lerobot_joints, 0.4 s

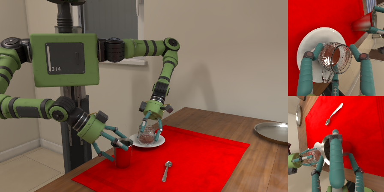R joints 59 10 -79 84 -104 42 -172, 463 192 67, 7 77 -63, 84 -39 -39, 83. L joints 78 110 -126 133 -104 8 67, 315 309 43, 58 -43 -69, 54 -42 73, 77. Torso joints 677. Camera 1202 121 421, -95 19 -23, 20 98 0
{"right_j1.pos": 58.6, "right_j2.pos": 10.2, "right_j3.pos": -79.3, "right_j4.pos": 83.8, "right_j5.pos": -104.2, "right_j6.pos": 41.8, "right_j7.pos": -172.3, "right_grip.pos": 81, "left_j1.pos": 77.6, "left_j2.pos": 110.1, "left_j3.pos": -125.6, "left_j4.pos": 133.2, "left_j5.pos": -104.4, "left_j6.pos": 8.2, "left_j7.pos": 67.5, "left_grip.pos": 75, "t1.pos": 677.1}

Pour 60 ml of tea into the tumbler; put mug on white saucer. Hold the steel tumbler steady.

{"right_j1.pos": 58.5, "right_j2.pos": 10.2, "right_j3.pos": -79.3, "right_j4.pos": 83.7, "right_j5.pos": -104.2, "right_j6.pos": 41.7, "right_j7.pos": -172.4, "right_grip.pos": 100, "left_j1.pos": 77.7, "left_j2.pos": 110.1, "left_j3.pos": -125.7, "left_j4.pos": 133.2, "left_j5.pos": -104.6, "left_j6.pos": 8.3, "left_j7.pos": 67.6, "left_grip.pos": 95, "t1.pos": 677.0}
